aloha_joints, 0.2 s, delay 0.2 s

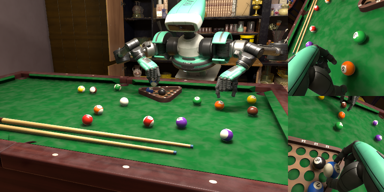R joints 103 39 -63 97 103 -77 -19, 563 -35 90, -19 4 -98, 22 98 0, 23, tips 15 20 125, 15 71 125, 6 45 63, -10 43 56, -22 41 51. L joints 109 84 -73 101 109 -64 -32, 587 354 75, 1 0 -100, -69 72 0, 36, tips 15 -12 125, 15 -82 126, 6 -43 74, -10 -40 66, -22 -39 59. Torso joints 21. Base. Camera 1673 615 396, -80 -52 -29, -54 84 -2
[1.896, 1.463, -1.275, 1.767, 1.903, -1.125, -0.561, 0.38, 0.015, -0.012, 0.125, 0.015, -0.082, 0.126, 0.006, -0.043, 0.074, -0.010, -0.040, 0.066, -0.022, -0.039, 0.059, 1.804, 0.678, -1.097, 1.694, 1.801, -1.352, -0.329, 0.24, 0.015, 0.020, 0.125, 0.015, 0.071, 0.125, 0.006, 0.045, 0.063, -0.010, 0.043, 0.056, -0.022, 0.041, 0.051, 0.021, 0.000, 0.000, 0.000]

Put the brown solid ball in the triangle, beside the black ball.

[1.874, 1.497, -1.257, 1.559, 1.920, -1.147, -0.646, 0.38, 0.015, -0.012, 0.125, 0.015, -0.082, 0.126, 0.006, -0.044, 0.074, -0.010, -0.040, 0.066, -0.021, -0.039, 0.058, 1.747, 0.726, -1.093, 1.954, 1.834, -1.347, -0.295, 0.09, 0.016, 0.034, 0.122, 0.017, 0.057, 0.122, 0.006, 0.045, 0.063, -0.011, 0.042, 0.056, -0.021, 0.041, 0.051, 0.021, 0.000, 0.000, 0.000]
